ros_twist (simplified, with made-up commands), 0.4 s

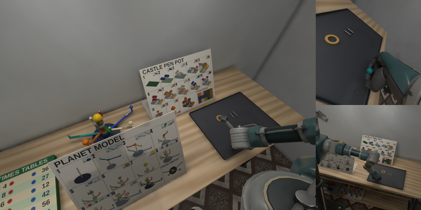R 263 -518 18, 5 0 -100, 4 -100 0, 7, tips 17 30 106, 18 61 108, 6 43 69, -10 41 61, -21 40 55. Base. Head -24 50. Camera 121 -37 707, 59 -26 -77, -41 -91 0

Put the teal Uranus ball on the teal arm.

twist: {linear: {x: 0.080, y: 0.035, z: 0.028}, angular: {x: 0.12, y: 0.00, z: 0.09}}
gripper: {position: 0.005}
thumb: {thumb_x: 0.000, thumb_y: 0.000, thumb_z: 0.000}
index: {index_x: 0.000, index_y: 0.000, index_z: 0.000}
middle: {middle_x: 0.000, middle_y: 0.000, middle_z: 0.000}
ring: {ring_x: 0.000, ring_y: 0.000, ring_z: 0.000}
little: {little_x: 0.000, little_y: 0.000, little_z: 0.000}
cmd_vel: {linear: {x: 0.000, y: 0.000}, angular: {z: 0.000}}
head: {pan: 0.00, tilt: 0.00}
